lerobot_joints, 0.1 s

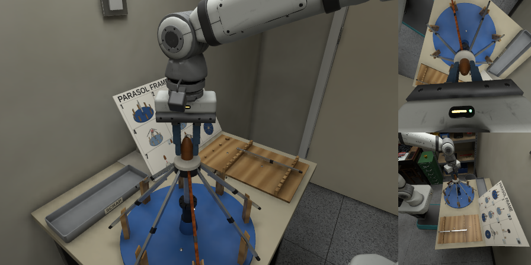R joints -12 9 103 0 68 -118, 510 96 248, 1 -1 -100, 76 66 0, 25. Torso joints 347. Base. Camera 208 404 537, 57 -65 -50, -75 -66 1
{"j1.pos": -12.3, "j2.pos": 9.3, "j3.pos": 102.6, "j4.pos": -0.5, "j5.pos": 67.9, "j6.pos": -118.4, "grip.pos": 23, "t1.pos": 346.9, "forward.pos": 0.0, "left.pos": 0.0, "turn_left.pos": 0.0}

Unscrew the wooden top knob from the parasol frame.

{"j1.pos": -12.4, "j2.pos": 9.4, "j3.pos": 102.6, "j4.pos": -0.3, "j5.pos": 68.1, "j6.pos": -146.9, "grip.pos": 11, "t1.pos": 346.8, "forward.pos": 0.1, "left.pos": 0.0, "turn_left.pos": 0.0}
